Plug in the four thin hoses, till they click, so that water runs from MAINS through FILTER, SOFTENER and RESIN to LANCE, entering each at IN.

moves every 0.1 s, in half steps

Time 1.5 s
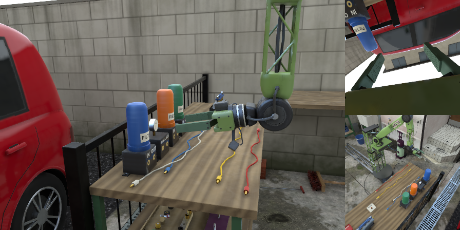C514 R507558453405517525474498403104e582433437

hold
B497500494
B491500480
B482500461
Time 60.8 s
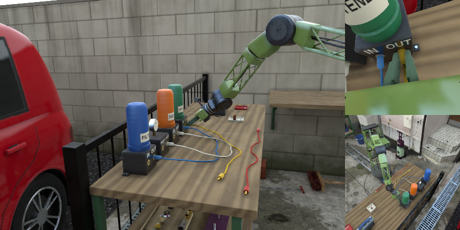C514 R516615638426562524531500595014e618493562

hold
R505500495500500500518
hold
hold
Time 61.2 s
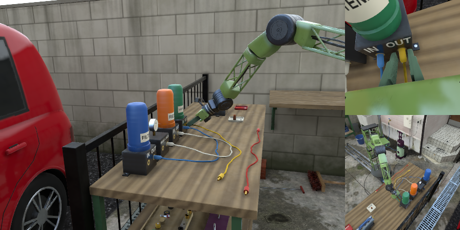C514 R517615638426562525531500595025e619493562

hold
R500500500
hold
R506488493
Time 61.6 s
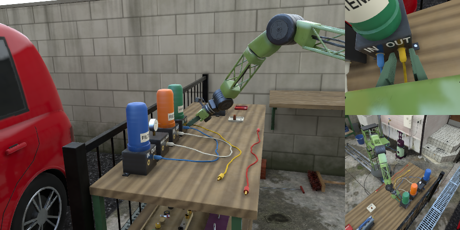C514 R518615638426562524531500595032e619493562

R515468481500498500500
R523450461499494502500
R526448432499486502500
R522458409501476502500
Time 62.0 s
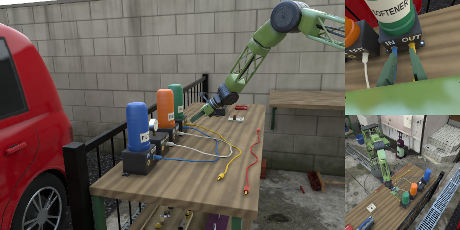C514 R522605627423561519524500597032e622481559

R517468395501468504500
R513480390499464504500
R511486387499462502500
R510490385499460502500
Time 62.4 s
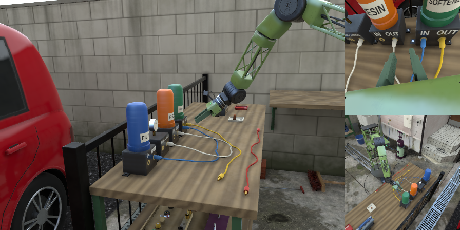C514 R525600603419559499499499600032e623470554

R511492387498460501500
R513496388498460501500
R514496386498460501500
R512498385500460500500
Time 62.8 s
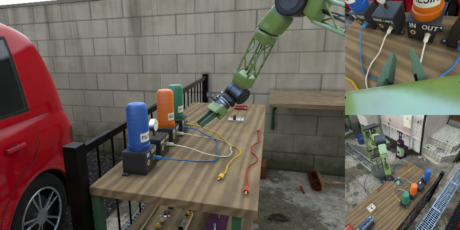C514 R528599579422558476471500596032e622466550

R512498385500460500500
R514500386498462499500
R515502388498462499500
R514502386501460498500
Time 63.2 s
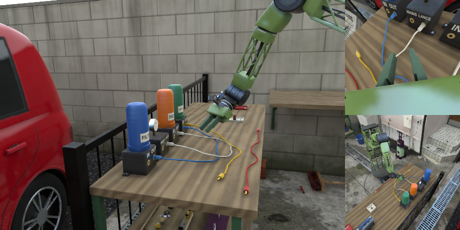C514 R531599555432558456446500584032e618463544

R513502388501460498500
R515502388501460498500
R515504388501460498500
R516504386503462497500
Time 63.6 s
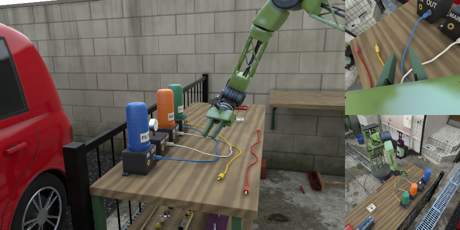C514 R534599531448560439424500565032e612461536

R517504389503462497500
R517504391503462497500
R516506393503462497500
R516512394503468497500
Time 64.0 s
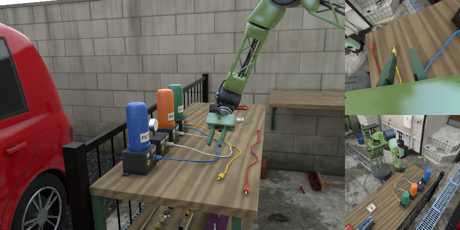C514 R538600507467562429409500542032e605459524

R513518404503476497500
R509524426502486499500
R506530452
R504526476500498500500
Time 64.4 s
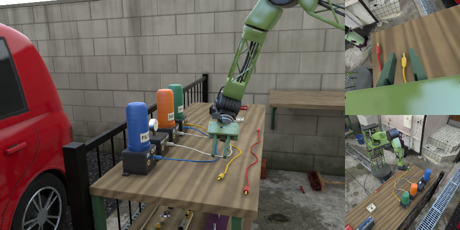C514 R540606493474564428406500534032e599460515

R500514492
hold
hold
hold
R507520498500508500500
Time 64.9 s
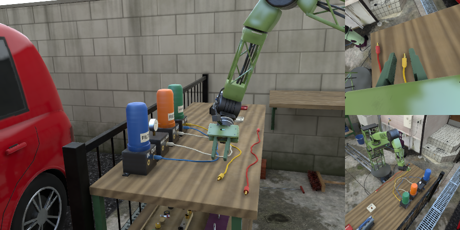C514 R540607493474564427406500534032e598461515

R512538495500514500500
R509550496500518500500
R502552501502520501500
R500552500500514500500
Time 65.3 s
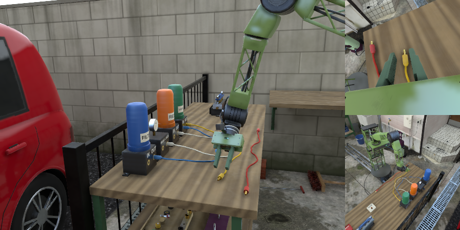C514 R541616492465564432411500545032e596467517

R498544501500508500493
R500532500
R500520500
hold
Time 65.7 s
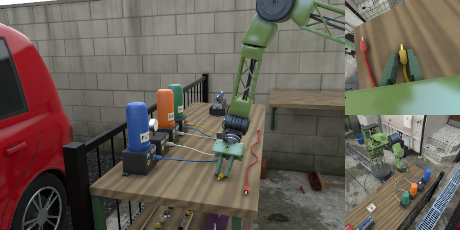C514 R541623492463564433413500549025e593472518

R500504500
R500500500500500500475
hold
R500500500
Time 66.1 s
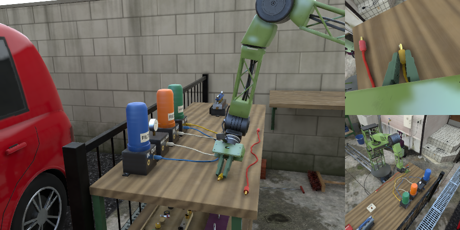C514 R541624492463564433413500549015e593473518

hold
hold
hold
hold
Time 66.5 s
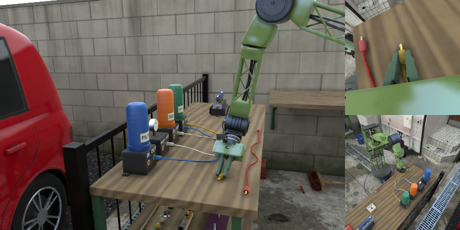C514 R541624492463564433413500549014e593473518

hold
R499472504500502500500
R496442509498504499500
R491422527498514501500
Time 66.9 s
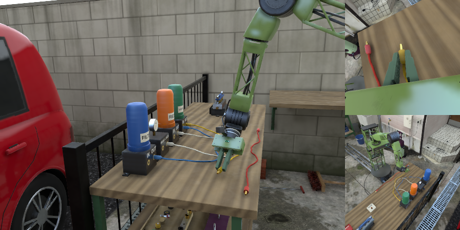C514 R540616493461563433414500551014e596468518

R486424546495526505500
R481434565495534505500
R476450576495536505500
R474466584495538503500
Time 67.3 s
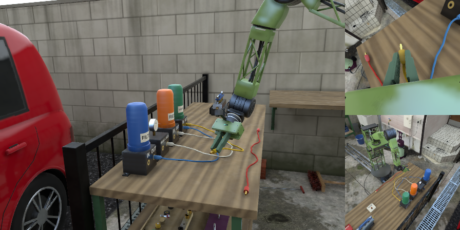C514 R536603508443560443429500571014e604457521

R475474588497540503500
R474480590499540504500
R474486590499538504500
R474494592499538502500
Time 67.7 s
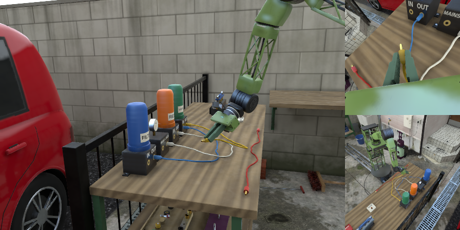C514 R530599527428557460452500588014e610455527

R474496592500540500500
R474500592502540501500
R475506593502540499500
R475512593501540498500
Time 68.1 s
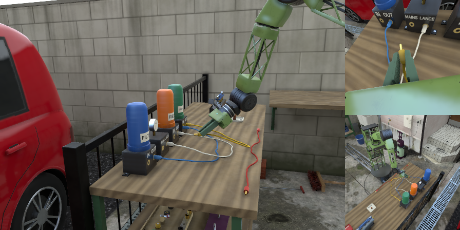C514 R525600548420558483479500598014e611456530

R475516593501538498500
R478522591501538496500
R478528589501540496500
R476534585502540494500
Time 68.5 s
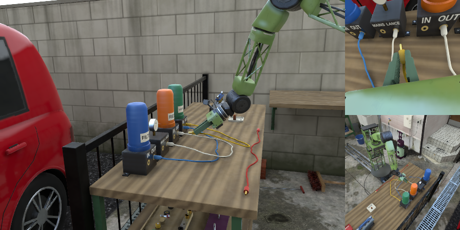C514 R521604565420559503504501600014e610461533

R470538581502538494500
R462540573500534494500
R454542564500526494500
R451532545500516494500
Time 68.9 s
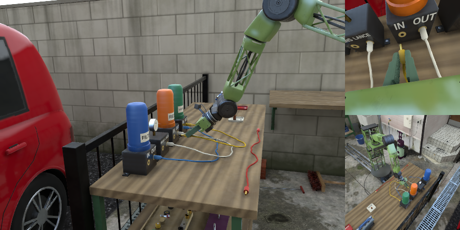C514 R513612581425563521528501596014e605471534

R458522524
R477510510
hold
R500500500
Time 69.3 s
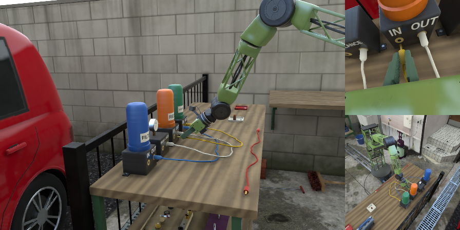C514 R507615585427564523531500595014e602476534

hold
hold
hold
R491500502
R482500504
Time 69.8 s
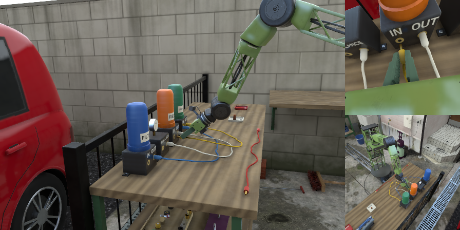C514 R507615585427564523530500595014e602476534

R481500503
R484498504
R484500506502502501500
R480500507
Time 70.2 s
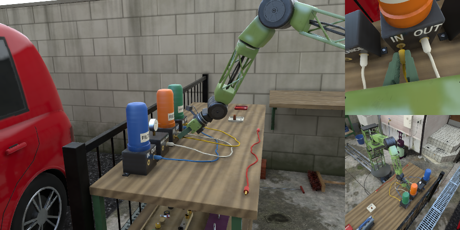C514 R503615586427564524531500595014e601478534

R478500506501500502500
R471500509501498504500
R473500509
R468500510501500504500
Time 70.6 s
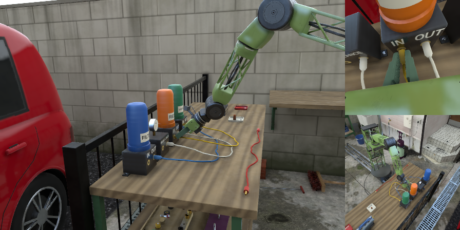C514 R501615586427564523530500595014e600479534

R468500510
R475500508502500507500
hold
hold
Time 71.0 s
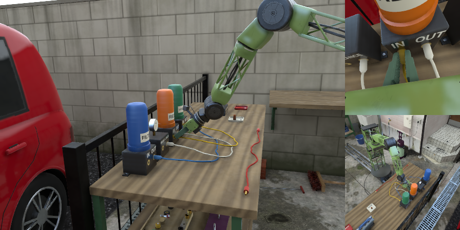C514 R500615587427564524531500595014e600480534

R486500505503500505500
R496500501501500502500
R501500498
R505500497
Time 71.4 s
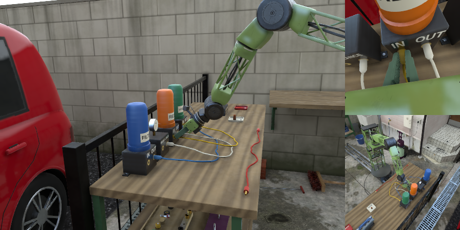C514 R500615587427564524531500595014e599479533

R505500495
hold
hold
R507500496498498499518
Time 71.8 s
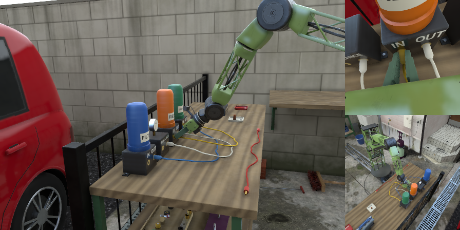C514 R500615587426563524531500595014e599479533

hold
R507498496500500500500
hold
hold
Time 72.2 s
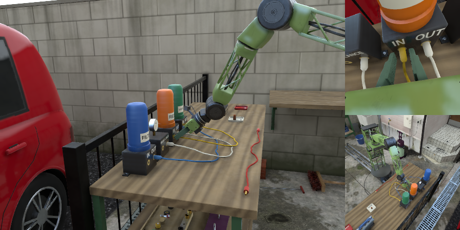C514 R501615586427563524531500595032e600478533

R499502502
R505490495
R519468484500498500500
R532450465499492502500
